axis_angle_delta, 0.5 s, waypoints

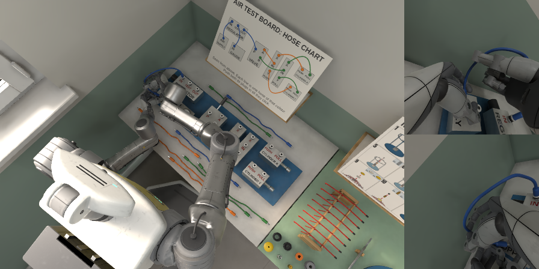R 514 390 857, -48 78 -41, 86 33 -37, 0, tips 18 41 123, 25 57 125, 7 48 69, -11 45 61. L 532 333 792, 92 -10 -38, -4 -98 17, 12, tips 16 -31 122, 18 -71 124, 6 -47 80, -11 -44 71. Base. Camera 182 -265 2036, 22 23 -95, 56 -83 -7

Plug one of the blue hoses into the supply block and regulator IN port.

right position: 0.4 -4.0 1.9; rotation: 0.40 -0.91 -0.07 7.6; thumb: 0.1 1.3 -0.5; index: -0.3 -1.2 -0.6; middle: 0.0 0.1 -0.1; ring: 0.0 0.1 -0.1
left position: 0.0 0.0 0.0; gripper: 1.2; thumb: 0.0 0.0 0.0; index: -0.1 0.0 0.0; middle: 0.0 0.0 0.0; ring: 0.0 0.0 0.0
base: 0.0 0.0 0.0
